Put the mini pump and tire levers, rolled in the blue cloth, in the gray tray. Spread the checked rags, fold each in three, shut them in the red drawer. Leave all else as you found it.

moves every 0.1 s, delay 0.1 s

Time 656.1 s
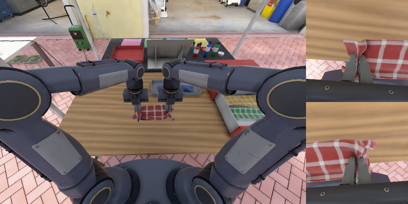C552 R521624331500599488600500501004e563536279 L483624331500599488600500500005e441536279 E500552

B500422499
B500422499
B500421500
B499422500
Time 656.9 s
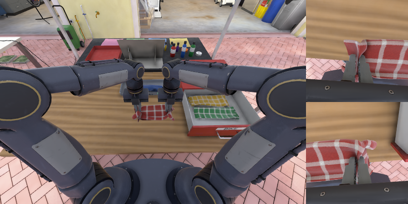C552 R521624331500599488600500501004e563536279 L483624331500599488600500500005e441536279 E500552

B500423499
B500426500
B500428500
B500429500
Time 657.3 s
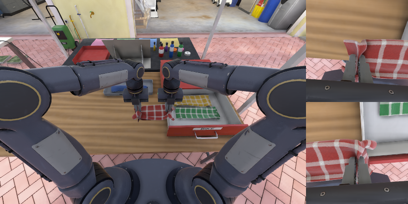C552 R521624331500599488600500501004e566536279 L482624331500599488600500500005e444536279 E500552

L500499499 B500433500
B500437500
B499438500
B499442499
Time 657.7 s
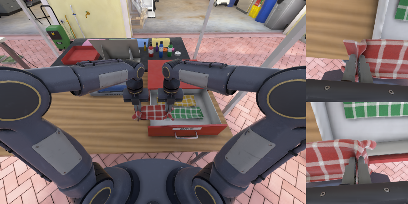C552 R521624331500599488600500501004e563536279 L483624331500599488600500500005e441536279 E500552

B500445499
B500450500
B500453500
B500458500
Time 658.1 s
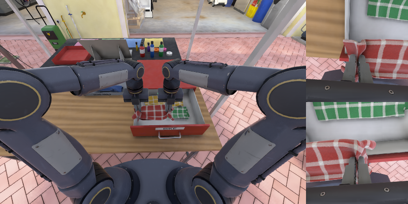C552 R521624331500599488600500501004e563536279 L483624331500599488600500500005e441536279 E500552

B500462500
B500466500
B500472500
B500477500
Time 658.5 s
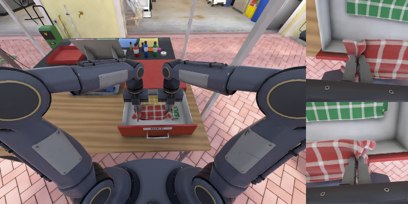C552 R521624331500599488600500501004e562536279 L482624331500599488600500500005e440536279 E500552

B500481500
B500486500
B500492500
B500497500
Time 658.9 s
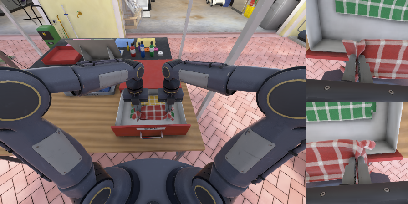C552 R521624331500599488600500501004e563536279 L482624331500599488600500500005e441536279 E500552

hold
hold
hold
hold
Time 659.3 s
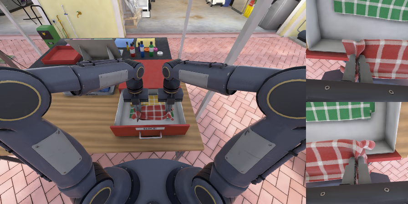C552 R521624331500599488600500501004e563536279 L483624331500599488600500500005e441536279 E500552

R500506502 L500504502
R500513506 L501510505
R501520509 L501516508
R501524510 L501519509500499499500
R501525506 L501520506
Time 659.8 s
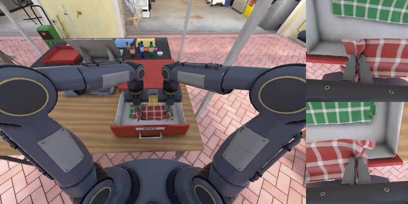C552 R521629333500599488600500501004e561537282 L483628333500599487600500500005e443536282 E500552

R500526502500499500500 L501520502
R501526500 L502519499
R501526499 L502519499
R501525499 L502519499
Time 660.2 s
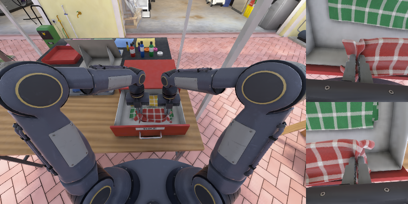C552 R522640335500599487600500502004e559540288 L484636335501599487600500501005e445538286 E500552

R501526499 L501520499
R500524499 L501519499
R500523499 L501518499
R500520499 L501516499
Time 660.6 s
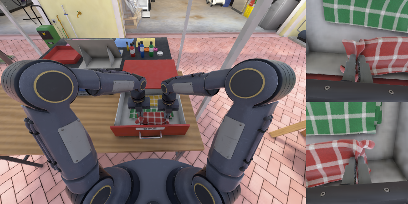C552 R522649335500599488600500502004e557542293 L484644335501599487600500501005e447540290 E500552

R500518499 L501514499
R499514498 L499512498
R498511498 L497511498
R496509498 L495510497
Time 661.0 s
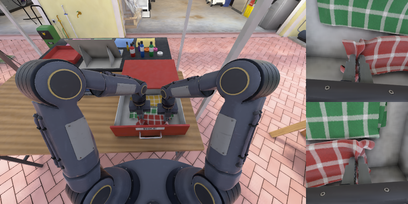C552 R522658335500599488600500502004e555545297 L485650334501599487600499501005e449542293 E500552

R493508497 L493509497
R491507497 L492508497
R491506497 L491507497
R492506498 L492506498
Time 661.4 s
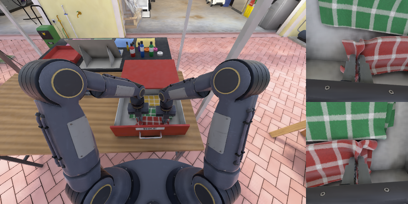C552 R519662334500599488600500502004e552546300 L482655334501599488600499501005e449542295 E500552

R493506498 L493505498
R493506498 L494504498
R493506498 L494503498
R495505498 L495502498
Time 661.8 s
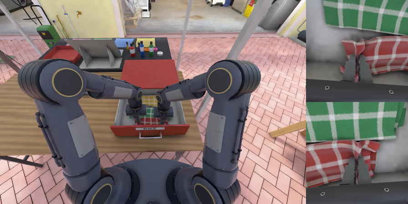C552 R516665334500599488600500502004e549548301 L479658333501599487600499501005e448543295 E500552

R497503499
L499500499
hold
hold
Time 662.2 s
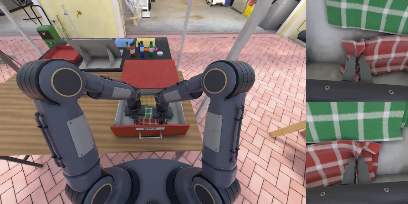C552 R515667334500599488600500502004e548549303 L477658333501599488600499501005e447543295 E500552

hold
R500500499500500501500
R500501499
hold
R500501499
